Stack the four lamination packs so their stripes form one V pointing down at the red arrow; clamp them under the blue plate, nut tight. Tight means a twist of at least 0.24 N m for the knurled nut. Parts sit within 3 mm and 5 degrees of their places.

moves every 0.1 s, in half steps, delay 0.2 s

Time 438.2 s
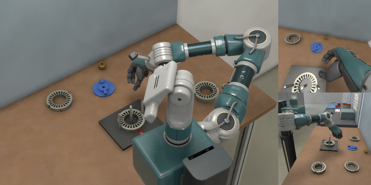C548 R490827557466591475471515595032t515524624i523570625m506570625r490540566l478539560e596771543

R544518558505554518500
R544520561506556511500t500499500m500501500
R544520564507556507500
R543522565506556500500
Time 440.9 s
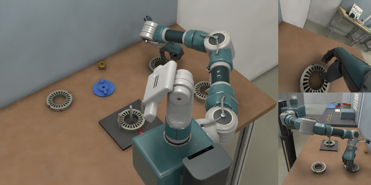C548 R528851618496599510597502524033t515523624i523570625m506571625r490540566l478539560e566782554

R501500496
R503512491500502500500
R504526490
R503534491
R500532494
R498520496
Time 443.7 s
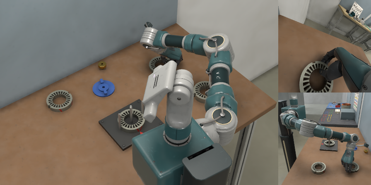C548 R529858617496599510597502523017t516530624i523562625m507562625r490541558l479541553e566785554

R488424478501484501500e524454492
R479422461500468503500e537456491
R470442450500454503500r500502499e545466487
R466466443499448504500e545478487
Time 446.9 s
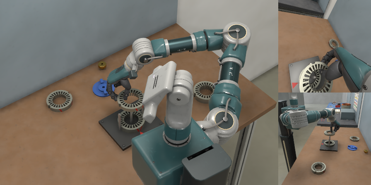C548 R477825535509598484402512517018t515529624i523561625m507561625r490543556l478542551e578769550

hold
hold
R500496497500500497500
R500498497
R497504497500502497500
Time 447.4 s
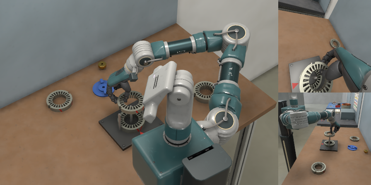C548 R477827535509598484402511517018t515529624i523561625m507561625r490543556l478542551e577770550

R497510497503504497500
R497514497503506497500
R496514496503504497500
R496514496501502499500
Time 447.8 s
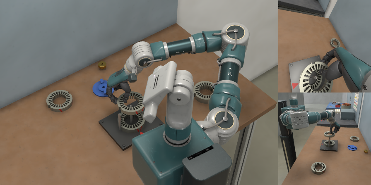C548 R477828535509598484402512518018t515529624i523561625m507561625r490543556l478542551e577770550

R497514497
R500514497
R500510497t506537483m498483492
R500506497
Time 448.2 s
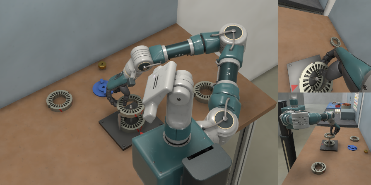C548 R476832535509598485403512520018t515529624i523561625m507561625r490543556l478542551e576771551

hold
hold
hold
R500508497
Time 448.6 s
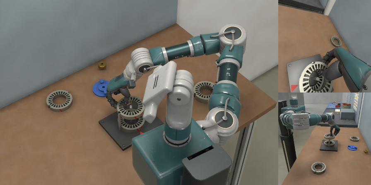C548 R476834535509599485403512520018t515529624i523561625m505561625r490543556l478542551e576772551

R500522497
R500536497500500500500
R498540496
R500542497499500501500
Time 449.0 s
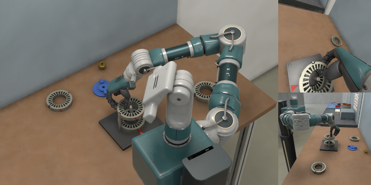C548 R476836535510598485403512520018t515529624i523562625m505561625r490543556l478542551e575773551

R498540496
R500534497499498499500t505537483m500484493
R498526496e494510503
R501516496e501504501
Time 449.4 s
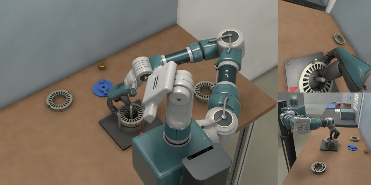C548 R476845535508599485403511520018t515529624i523561625m505561625r490543556l478542551e575778552

Re503502500
hold
hold
R501502496503500503500t503529489i499487495m501488495
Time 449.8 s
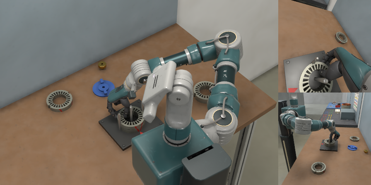C548 R476849535510598484402513518018t515529624i523561625m505561625r490543556l478542551e574779553

R498500496t501511498i500495499m500496499
Rt500499500i500501500m500501500
Ri499502500
Rt500499499i499502500m499502500
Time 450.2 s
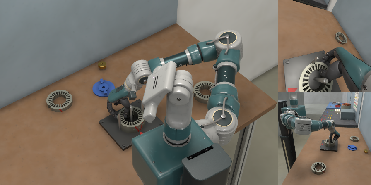C548 R476849535509598485402512518019t515528625i524561625m506561625r490543556l478542551e574780553

Rt500499499i500503500m499503500
Rt500496499i500506500m500506500r500499501l500499501
Rt500496499m501506500r500500503
Ri500504500r500499504l501498505
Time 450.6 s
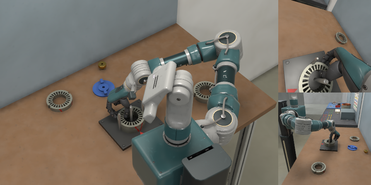C548 R475849535509598485402512518024t515525625i523564625m504563625r490543556l478542551e574780553

R504484496t501498500m501502500r500498507l501499504
R504466496i501501500
R504440496r500500503l501499503
R501422496r500500502e513464493
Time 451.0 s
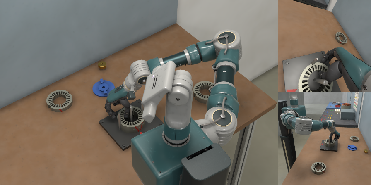C548 R475849536509598485402512518031t514523624i523569625m505569625r490542561l479540555e574779553

R503410497500506500500r500500502l500499503e515456490
R508410500500514500500t501499500e521456487
R520434505499528499500t500501500r500499501e531468485
R534466510499544499500l500501501e541480483
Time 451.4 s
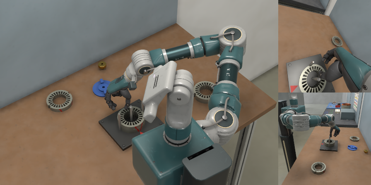C548 R476834535508598485403511520033t515522624i524570625m506570625r490541565l479539558e576772551

R544494514499554499500e546490483
R547504514499556499500e545498485
R547510511499556499500e536498485
R544510512499556499500
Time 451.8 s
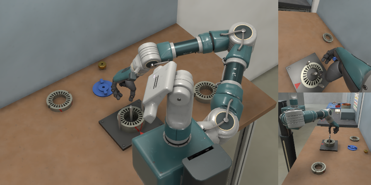C548 R482825537504598482412512546032t515523624i524570625m506570625r490540566l478539559e584767548

R544510512499558499500
R544510512497558500500m501501500
R546510510497556500500
R547510511497556500500
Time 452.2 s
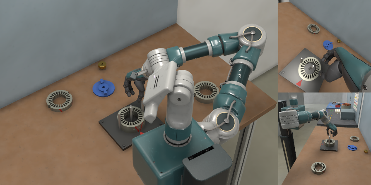C548 R492827540496598480437513577032t515523624i524570625m506570625r490540566l478539560e591767545

R546510510499558499500
R546510510499558499500e513496493
R544510512497556500500
R546510510497556500500
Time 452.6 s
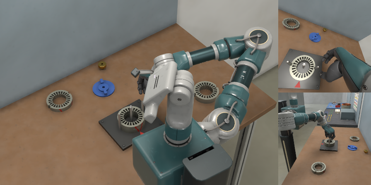C548 R501830543488598482473514595032t515523624i524570625m507570625r490540566l478539560e595769543

R546510510497558500500
R546510510500558500500
R546510510500556500500
R544510509499556501500i500501500
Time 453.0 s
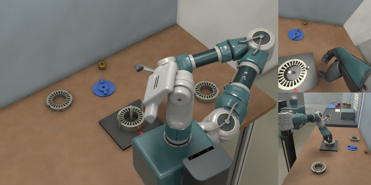C548 R511832546480597486513517598032t515523624i524570625m507570625r490540566l478539560e597769542

R546510510499556501500e508504494
R544510512499558501500
R543508510499558501500
R544510509500556500500
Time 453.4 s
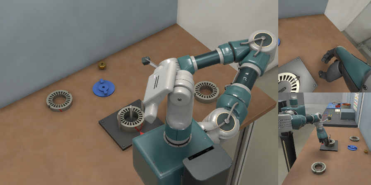C548 R520834549475597495550518585032t515523624i524570625m507570625r490540566l478539560e599771542

R544510509501556501500
R544510509501556501500
R543508510500558503500
R543510510499558501500e517504491
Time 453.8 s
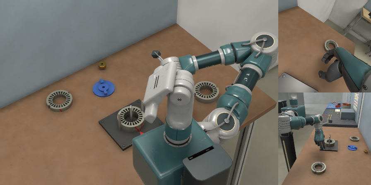C548 R529836552473596505579519558033t515523624i524571625m507570625r490540566l478539560e601773541

R543510510501556501500
R543508510501556501500
R543510510501556501500
R543510510501558501500
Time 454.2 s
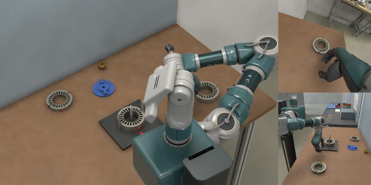C548 R539838555476596516595521522033t515523624i524571625m507570625r490540566l478539560e604774539

R541510509501558501500
R541508509501556501500
R541508512503556500500
R541510512503556500500
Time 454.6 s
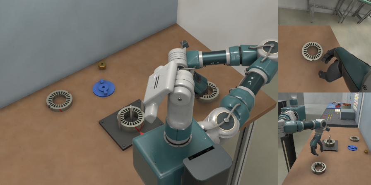C548 R548840558483595525596522482033t515523624i524571625m507570625r490540566l478539560e608777537

R541510512501556501500
R541510512501558501500t500499500e522504482
R541510512503558500500
R540510510503556500500
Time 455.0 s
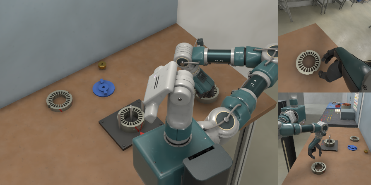C548 R557843561494595531581523446033t515523624i524571625m507570625r490540566l478539560e612780534

R536518509503548500500
R529524508503538500500
R516520504501524499500
hold
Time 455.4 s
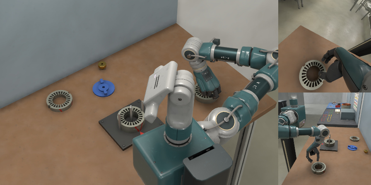C548 R566845564506594532554524419033t515522624i524571625m507570625r490540566l478539560e615782531

R500500497
hold
hold
R497506494
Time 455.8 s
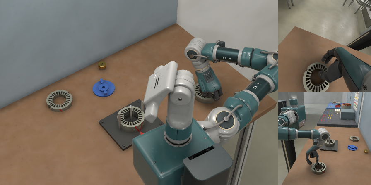C548 R568848565510594532545524414033t515522624i524571625m507570625r490540566l478539560e616783531

R495516490
R497526489
R497530492
R500530494
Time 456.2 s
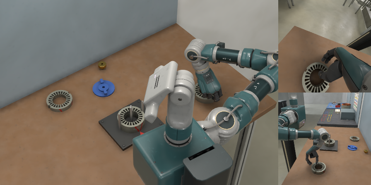C548 R568850564510594532545524414033t515522624i524571625m507570625r490540566l478539560e616783531

R498528496
R500520497
hold
Rm499501501
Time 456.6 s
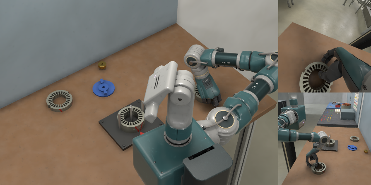C548 R568856563510594532545524414033t515522624i524571625m507570625r490540566l478539560e615784532

hold
Rt500504500i500496500m500497501
Rm500497501
Rt500504500i500496500m500496501
Rt500504500i500496500m500496500
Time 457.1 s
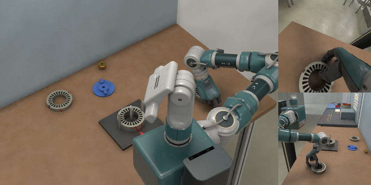C548 R568857563510594532545524414031t515523624i524570625m506569625r490540566l478539560e615784532

Ri500496500m500496500
Rt500499500i500496500m500501500
Rt500501500i499500500m499500500
Rt501516496i499494498m500493498r500500499l501500499
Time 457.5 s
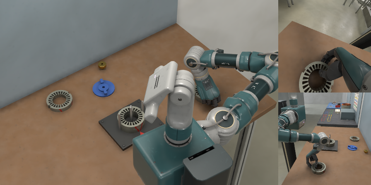C548 R568857563510594532545524414023t515526624i524564625m506564625r490540566l478539560e615784532

Rt503531489i498487496m499486495r500500497l501500497
Rt504538483i497482493m499482492
Rr500500497l501500497
R498500496501500501500t504537483i497482493m500481491r500500497
Rt505537483r500500497l500500498
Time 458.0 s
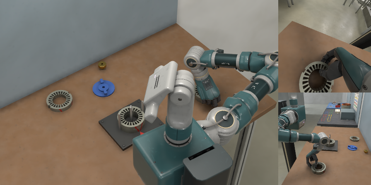C548 R568857563510594532545524414019t515529624i523563625m506563625r490540564l479539557e615784532

Rr500500497l500500498
R500486497
R499466499t503534485i499484494m498483492r500501497l500501498
R494438497503496500500t502529489i499487496m498485494l500501498
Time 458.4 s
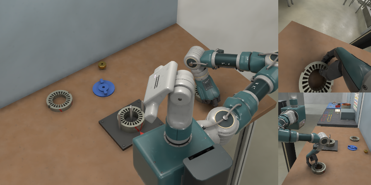C548 R568857563510594532545524414019t516529624i523562625m508563625r490540560l479539554e615784532

R487414493503488500500t505533486i498486495m498483492l500501498
R476406488504474501500t507536484i498485495m498480491r499501499
R461418485504458501500t508538482i498484494m498480490l500501499e489474506
R453440486504448501500r500501499e483474512
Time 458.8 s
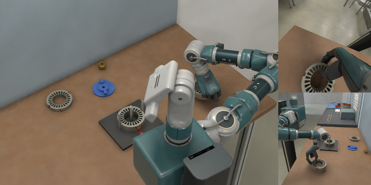C548 R567847563509594532548524416019t512529624i523561625m507564625r490541557l479541552e616783531

R450460486501444501500t508538482m497479490r500501499e482480513
R451472484503444503500t509538482r500502499e485484510
R453480483503444503500
R451482481503444503500
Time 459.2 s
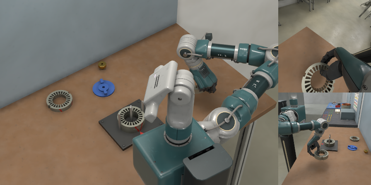C548 R558835561497594534573525437019t512529624i524561625m507564625r490542556l478541551e613778533

R451482484503444503500
R450482486503442506500
R450482486503442506500
R451482484502444504500
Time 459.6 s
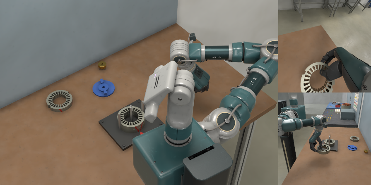C548 R548832558484594531592526471019t513529624i524561625m505563625r490543556l478542551e608775536

R450482486502444504500e489486503
R450482486502444504500
R452482487502444504500
R452482487499444504500t509538482
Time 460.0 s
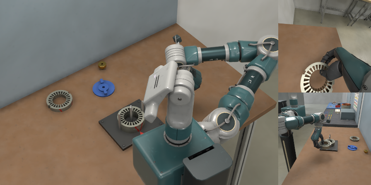C548 R537830555471593522596527510019t513529624i524561625m505563625r490543556l478542551e605773538

R452482487499444504500
R449480487499444504500
R449482487499444504500e496492499
R449482487499444504500e496492499
